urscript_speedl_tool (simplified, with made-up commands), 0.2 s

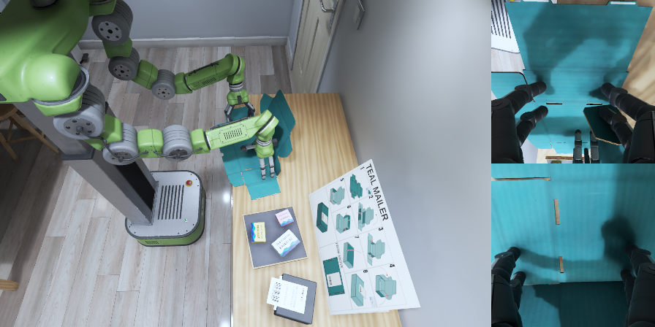R 66 1003 608, 1 100 0, -26 0 96, 126, tips 18 -75 146, 18 74 146, -18 74 147, -18 -75 146. L -27 987 817, 11 93 -36, 96 -1 27, 69, tips 18 43 147, 18 -42 147, -18 -42 147, -18 45 147. Base. Camera 1867, 0 86 51, 100 1 0

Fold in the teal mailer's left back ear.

right: speedl(in_tool([0.000, 0.000, 0.000, 0.00, 0.00, 0.00]), a=5)
right: rq_move(0)
right: set_thumb([0.000, 0.000, 0.000])
right: set_index([0.000, 0.000, 0.000])
right: set_middle([0.000, 0.000, 0.000])
right: set_ring([0.000, 0.000, 0.000])
left: speedl(in_tool([-0.114, -0.015, 0.048, 0.00, 0.00, 0.00]), a=5)
left: rq_move(113)
left: set_thumb([0.000, 0.000, 0.000])
left: set_index([0.000, 0.000, 0.000])
left: set_middle([0.000, 0.000, 0.000])
left: set_ring([0.000, -0.005, -0.003])
set_base([0.000, 0.000, 0.00])
